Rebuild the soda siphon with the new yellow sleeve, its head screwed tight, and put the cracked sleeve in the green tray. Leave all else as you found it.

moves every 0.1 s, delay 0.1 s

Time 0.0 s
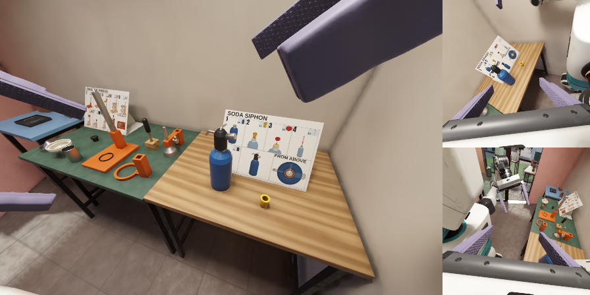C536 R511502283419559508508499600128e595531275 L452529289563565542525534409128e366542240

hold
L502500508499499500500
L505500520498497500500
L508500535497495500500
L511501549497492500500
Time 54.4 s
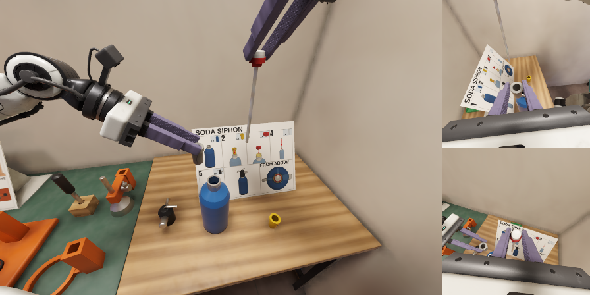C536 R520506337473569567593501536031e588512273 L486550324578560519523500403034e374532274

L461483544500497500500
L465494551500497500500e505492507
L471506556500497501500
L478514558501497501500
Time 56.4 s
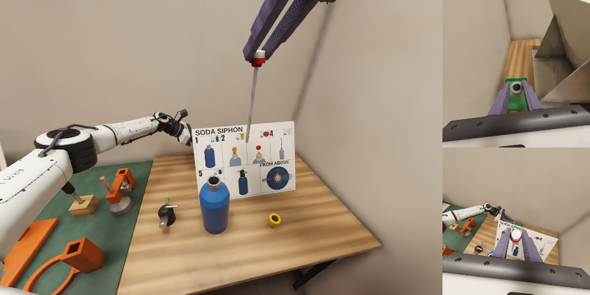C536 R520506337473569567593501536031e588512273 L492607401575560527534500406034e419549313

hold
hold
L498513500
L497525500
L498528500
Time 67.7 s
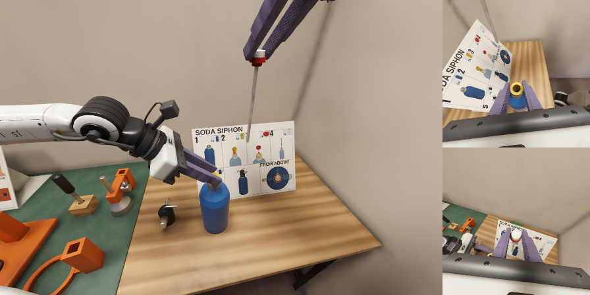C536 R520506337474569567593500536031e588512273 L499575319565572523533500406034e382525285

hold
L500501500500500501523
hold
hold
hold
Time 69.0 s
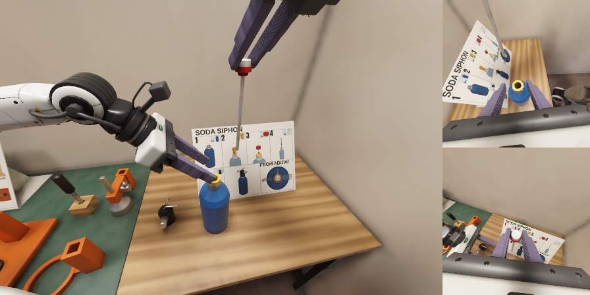C536 R510510330470569566591500541031e586513275 L493567318561577519529501404059e381524283

R465517476499494500500 L445519500496523521500
R474514482499495500500 L445533501498526522500e502501503
R483510488500496500500 L449543502500528523500e505498507
R492505493 L456550502503530522500e507500510
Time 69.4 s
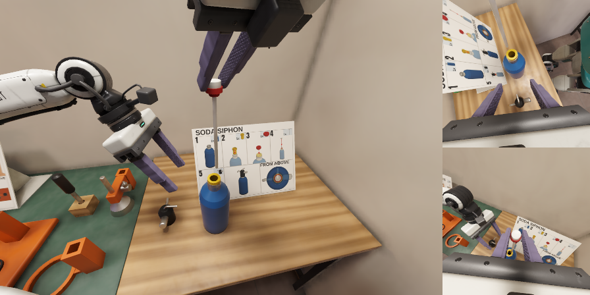C536 R497516321465569563587500549031e581515277 L471577318538592498494501400076e380525282

L463554503505531520500e508503512
L471555503506532517500e510504514
L481553503507531514500
L489543502507525511500
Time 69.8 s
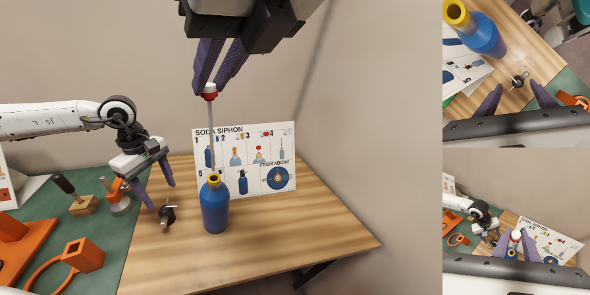C536 R496517320464569563587500550031e580515277 L456600319509599494449500414076e383526287

L494530501505519507500
R500500500 L498515501503510503500
hold
L500500500
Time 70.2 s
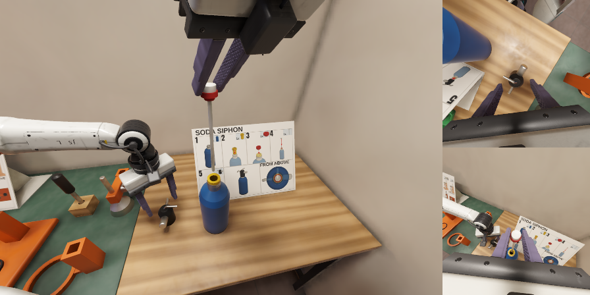C536 R496517320464569563587500549031e580516277 L454611320500600500430500429076e386528291

hold
R500502500 L500502500500500500500
R500510500 L500512500
R500520500 L500523500
R500527501 L500529500
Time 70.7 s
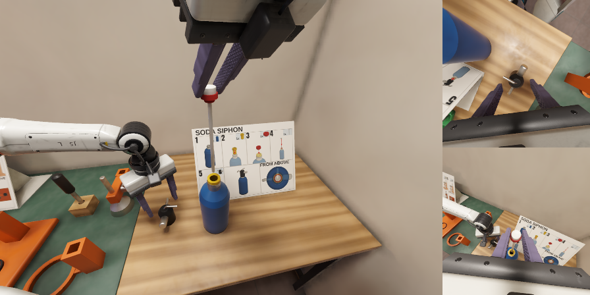C536 R496519320464569563587500549031e581517278 L454613320500600500430500429076e387529291

R500530500 L500529500e505506506
R500538500499500500500 L500528500e505505506
R500545500 L500524500
R500548500 L500515500
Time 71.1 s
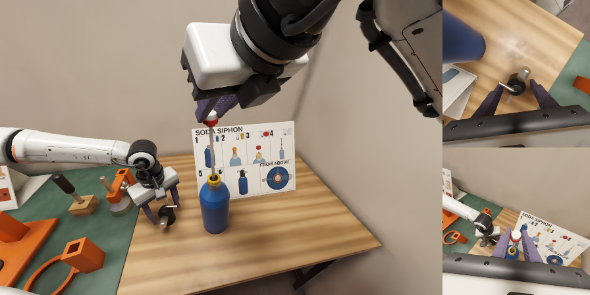C536 R496533320464569563587500549031e584526279 L454626320499600500430499429076e389532294

R500548499 L500506500500500500460
R500548499 L500502500500500500460
R500547500 L500500500500500500460
R500542500 L500500500500500500460
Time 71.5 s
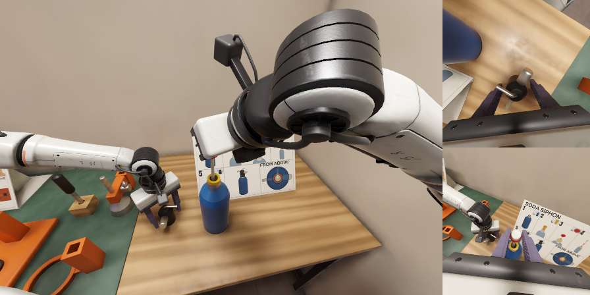C536 R496555320464569563587500549031e588539278 L454630320499600500430499429073e390533295

R500535499 L500500500500500500460
R500526499 L500500500500500500490
R500517500 L500500500500500500490
R500510500 L500500500500500500490
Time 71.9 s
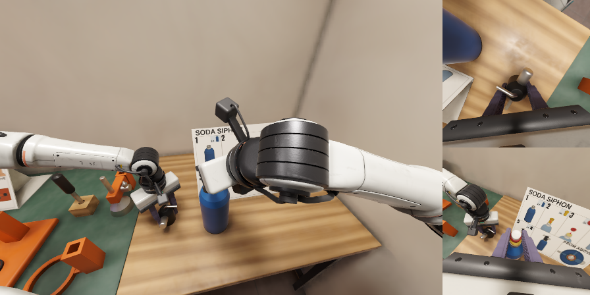C536 R496570320464569563587500550031e591548277 L454630320499600500430499429049e389533295

R500506500
R500506500
hold
hold
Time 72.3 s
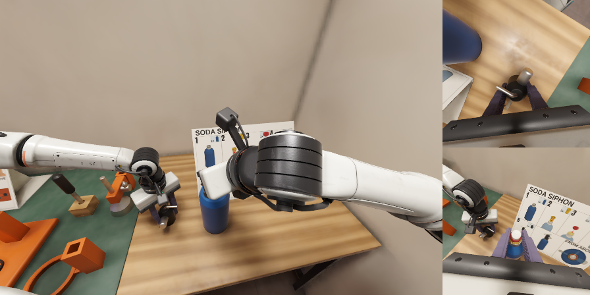C536 R496573320464569563587500549031e591550276 L454630320499600500430499429049e389533295

hold
R499500500500500500528
hold
hold
hold
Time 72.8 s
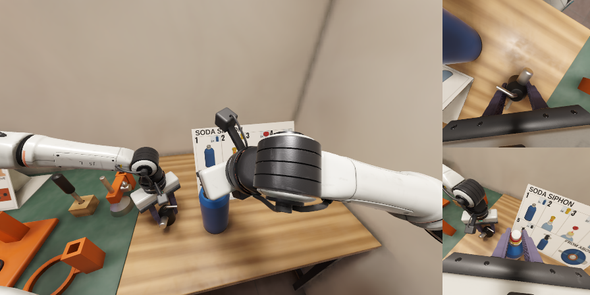C536 R496573320465569563587500549031e591550276 L454630320499600500430499429049e389533295

hold
hold
hold
hold
R502495499 L500493500500498500500
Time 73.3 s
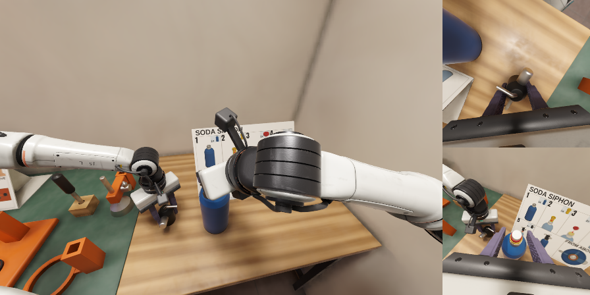C536 R496573320464569563587500549059e591550276 L454630320499600500430499429049e390533295

R503485496 L500482500500495500500
R506477491500496500500 L499473500500487500500
R511476486499490500500 L499468500500474500500
R518489482499484500540 L500466500500464500500
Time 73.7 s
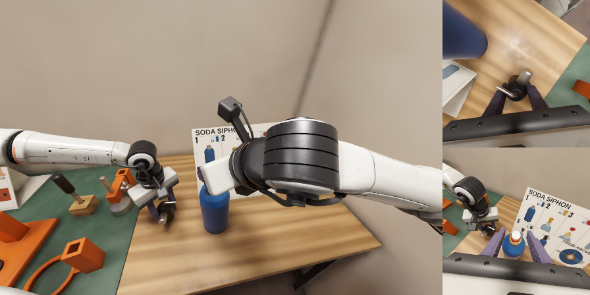C536 R498566317462569561585500553059e595546275 L453622320500600500442500419049e387531292

R523512480501480501540 L500465500500460500500e497489494
R524531482503480503540 L502465500500459500500e499487496
R521541485506483506540 L504465499500458500500e502486498
R514545489508489509540 L506465499499458500500
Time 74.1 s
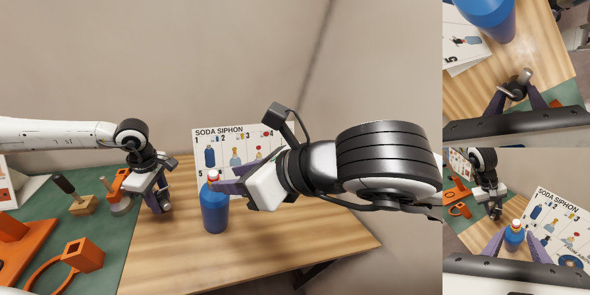C536 R506570310446567551569500573059e610555263 L454608320500600500491500400049e386527290

R508544495509495511540 L508465500499459500500
R502536500509499512530 L511466500500459501500
R498527503508501510500 L514466500500458501500
R497517504505502507500 L517467500500458500500e514479506
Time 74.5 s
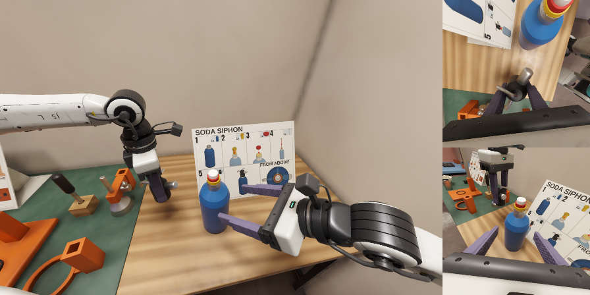C536 R510588307432551552561500579099e621573239 L457592320500600500552500415049e388521291

R498507502502501503500 L519469499500459500500e516477506
L522470499500459500500e519477507
L525472499500458500500e521477507
L527474499500458500500e524476507
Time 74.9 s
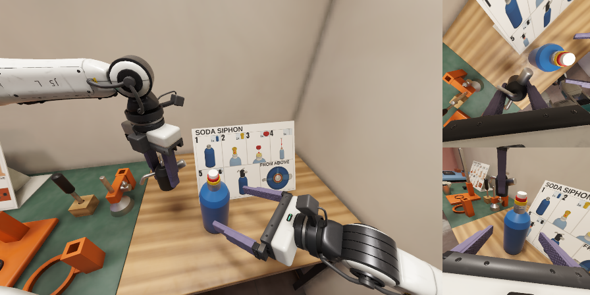C536 R509593308429544555562500579128e621578234 L466578319500600500593500463049e395511294

L530476499500458500500e526476506
L532479499500458500500e529476505
L534482499500459500500e531476504
L535485499501460499500e532477502
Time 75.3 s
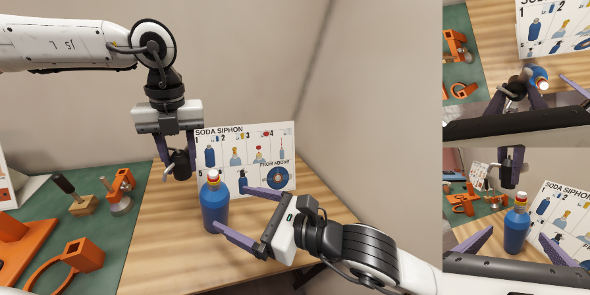C536 R509593308430544555562500578128e621578234 L479568319499600500597501526049e407501297

L535489499501461499500
R500500500 L530494499500466500500
L523498499500475500500
L515500499500485499500
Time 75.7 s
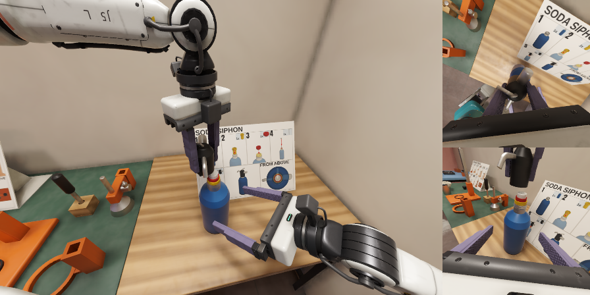C536 R509593308430544555562500578128e621578234 L493563318499600500567500574049e422492298

L506500500500493499500
hold
hold
hold
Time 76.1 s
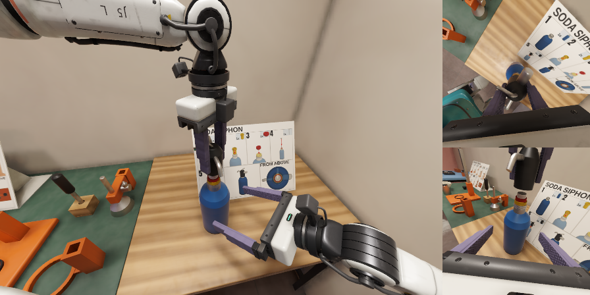C536 R509593308430544555562500578128e621578234 L497563318500600500555500583049e425491298

R492505506
R484510513
R480513516
R480513516
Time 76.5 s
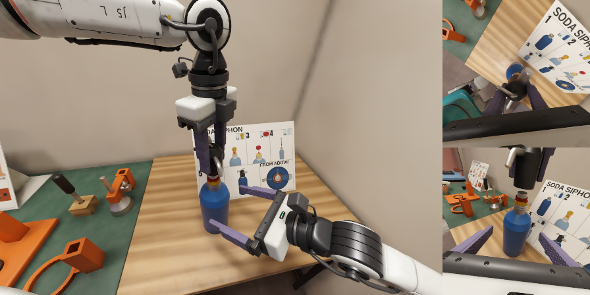C536 R506595311429544555562500579128e617580237 L497563318500600500556500583049e425491298

R481512515
R482511515
R483511514 L500500500
R485510512
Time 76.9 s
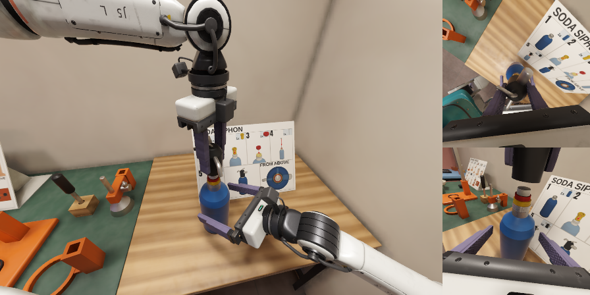C536 R497600318429544555562500579128e608586244 L497563318500600500556500583049e425491298

R491506507
R496502503
hold
hold
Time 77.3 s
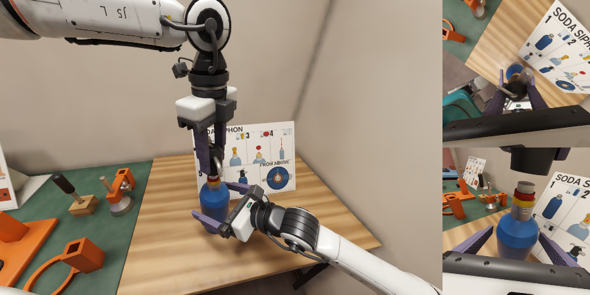C536 R493603321429544555562500579128e604588246 L497563318500600500556500583049e425491298

R500500500500501500460
R500500500500501500460
R500499500500500500460
R500499500501500500460
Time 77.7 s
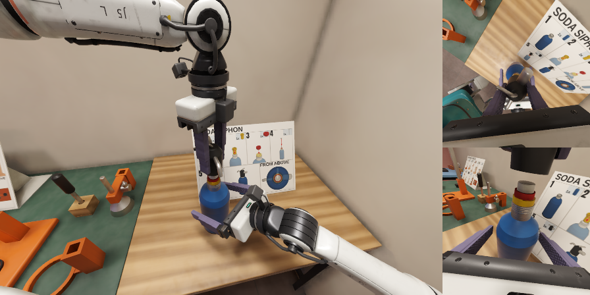C536 R493603322430544556563500578125e603589246 L497563318500600500556500583049e425491298

R500500500501500500460
R500500500500500500490
R500501500500500500490
R500500500500500500490
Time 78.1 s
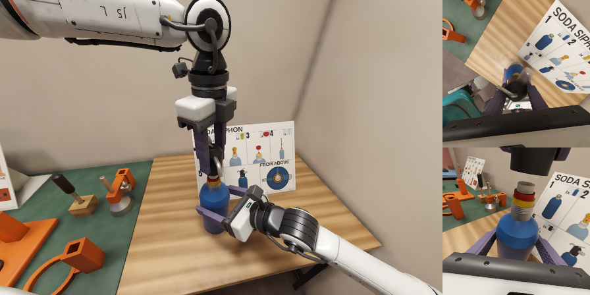C536 R493603322430544556563500578094e603589246 L497563318500600500556500583049e425491298

hold
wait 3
R500502500 L500510500
R500503500 L500520500
L500521500
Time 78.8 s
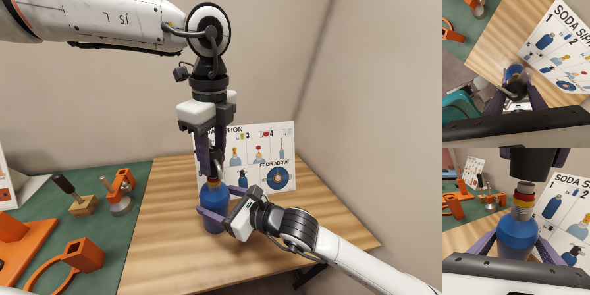C536 R493603322430544556563500578094e603589246 L497566318500600500556500583049e425491298

L500517500
L500514501
L500513501
L500509500
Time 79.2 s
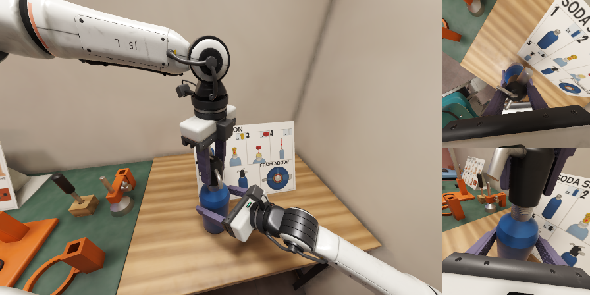C536 R493603322430544556563500578094e603589246 L497574318500600500556500583049e425494300

L500505500500504500500
L499502500500523501500
L499503500500544501500e498509505
L499503500500553500500
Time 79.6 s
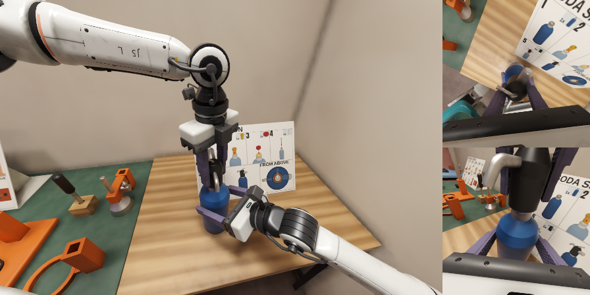C536 R493603322430544556562500578094e603589246 L497575318500600500574500568049e425496302

L499503501500554500500
L499503501500554500500
L499503501500555500500e498511506
L499503501500555500500
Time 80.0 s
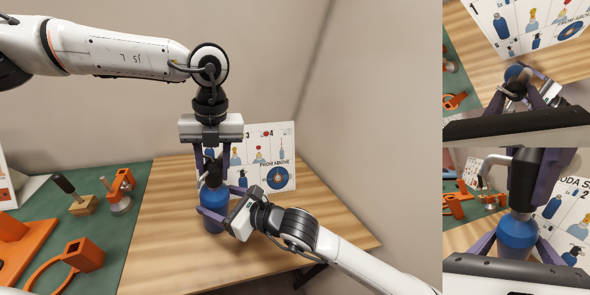C536 R493603322430544556562500578094e603589246 L497575318500600500600500492049e424501305

L500503501500555500500
L500503501500554500500
L500503501500554500500
L500503501500555500500e499509504
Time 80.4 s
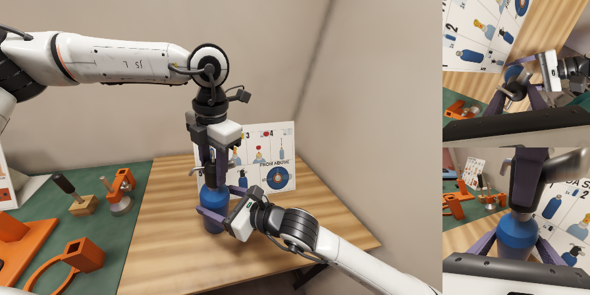C536 R493603322430544556562500578094e603589246 L497575318500600500562500422049e423506307

L500503500500555500500
L500503500500555500500
L500503500500555500500
L500503500500554500500e500508503
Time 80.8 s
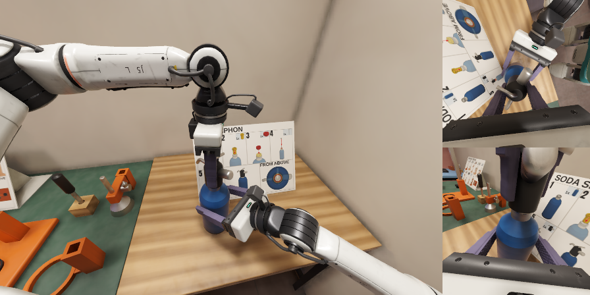C536 R493603322430544556562500578094e603589246 L497576318500600500484500401049e423511309

L500503500500554500500
L500503500500555500500
L500503500500555500500
L500503499500555500500e500509503
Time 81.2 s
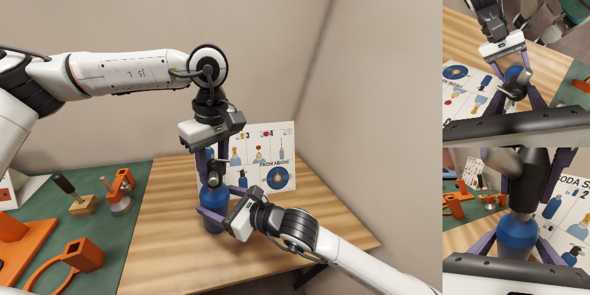C536 R493603322430544556562500578094e603589246 L497576319500600500417500445049e423514310

L500503499500555500500
L500503499499555500500
L500503499499554500500e500507502
L500503499500554500500
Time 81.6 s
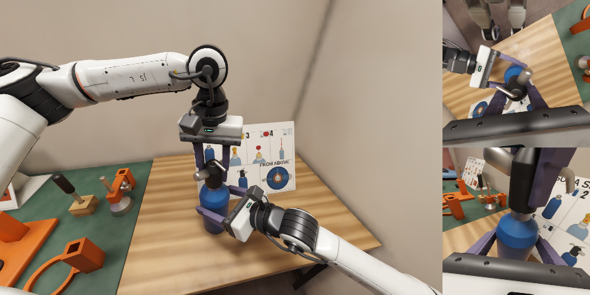C536 R493603322430544556562500578094e603589246 L497576319500600500403500524049e423519312

L499503499500551500500
L499503499499532500500
L499502500500512501500
hold
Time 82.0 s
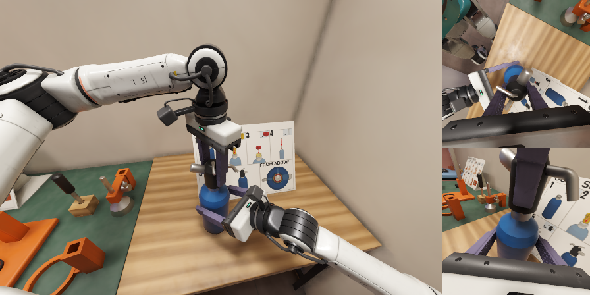C536 R493603322430544556563500578094e603589246 L497576318500600500432500573049e423521312

hold
L500500500500500500500
hold
hold
hold
L500500500500500500527
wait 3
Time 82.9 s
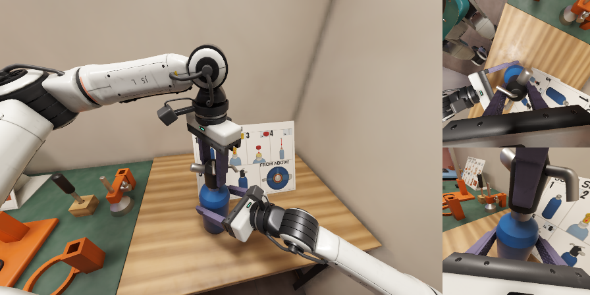C536 R493603322430544556563500578094e603589246 L497576318500600500433500574050e423521312

hold
hold
L500499500
L499486500
L499468500
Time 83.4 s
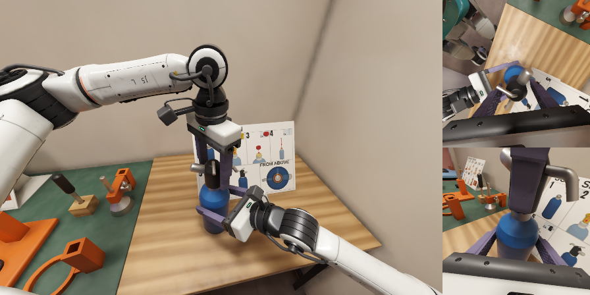C536 R493603322430544556562500578094e603589246 L497575318500600500433500574076e424520312

L500459500
L500459500499499501500e506471492
L500472500499481501500e503471490
L500489500500459500500e499481492
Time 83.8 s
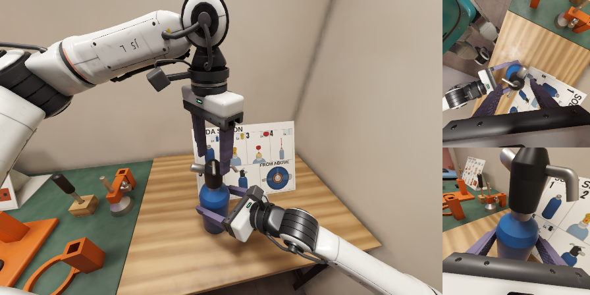C536 R493603322430544556562500578094e603589246 L497560318500600500432500574076e425512310

L500499501500448500500e498488494
L500501500500445500500
L500501500500445500500
L499500500500445500500e498489494
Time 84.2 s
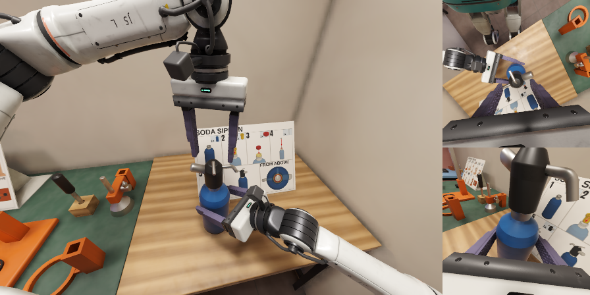C536 R493603322430544556562500578094e603589246 L497557318500600500400500500076e425505307

L500500501500445500500
L500500500500446500500
L500500500500446500500e499488492
L500500500501445500500
